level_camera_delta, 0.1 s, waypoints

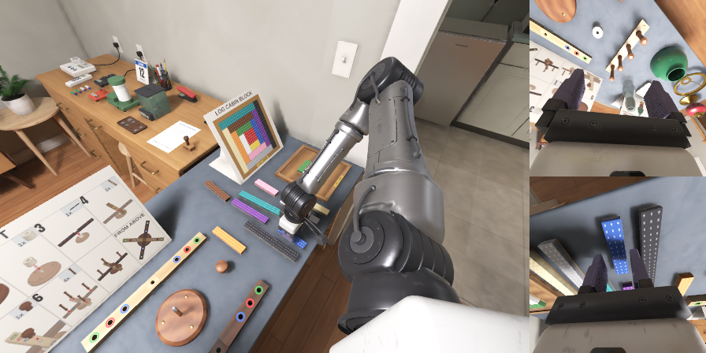R 90 664 374, 0 100 0, -64 0 -77, 37. L -322 375 -59, 0 100 0, -19 0 -98, 94. Base. Head -79 47. Camera 710, 0 73 68, 100 0 0

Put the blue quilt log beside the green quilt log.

R500505500500500500500 B500500500
